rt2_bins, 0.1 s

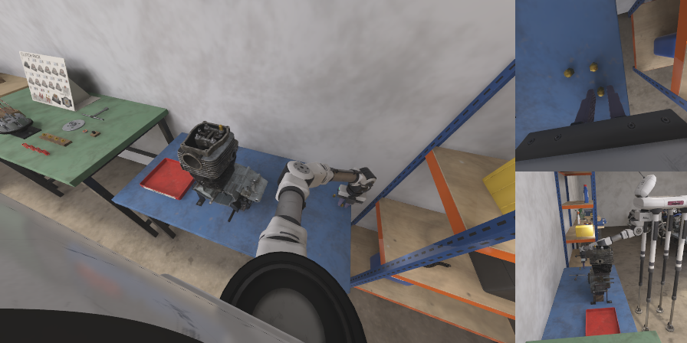R 803 -219 21, 1 0 -100, 2 -100 0, 22. Base. Head 21 50. Camera 242 28 793, 60 23 -77, 36 -93 0

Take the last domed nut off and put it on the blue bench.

0 128 128 142 128 128 124 204 128 128 128 128 128
